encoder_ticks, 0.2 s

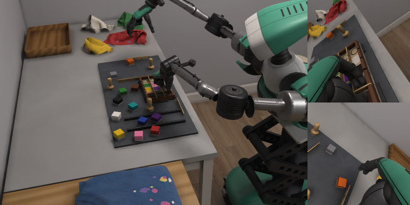R joints 110 81 -55 70 85 -87 -12, 545 -589 981, 0 0 -100, 100 -1 0, 96, tips 15 -12 123, 23 106 124, 6 105 126, -10 40 66, -21 39 60. L joints 118 -5 -92 67 110 -53 -18, 509 -251 837, -2 -3 -100, -6 100 -3, 15, tips 15 -32 125, 24 -62 126, 6 -62 125, -10 -40 66, -21 -39 59. Torso joints 92. Base. Camera 860 1093 1721, -17 -81 -56, -97 24 -4
3305,2968,1428,2849,3015,1056,1914,96,15,-12,123,23,106,124,6,105,126,-10,40,66,-21,39,60,3387,1988,1004,2813,3297,1441,1847,15,15,-32,125,24,-62,126,6,-62,125,-10,-40,66,-21,-39,59,92,0,0,2048

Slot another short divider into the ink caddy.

3287,2990,1426,2905,3029,1068,1951,83,15,-2,124,23,93,125,6,94,125,-10,40,65,-21,39,60,3400,1993,1019,2815,3301,1425,1853,16,15,-32,124,24,-62,126,6,-62,125,-10,-40,65,-21,-39,59,92,0,0,2048
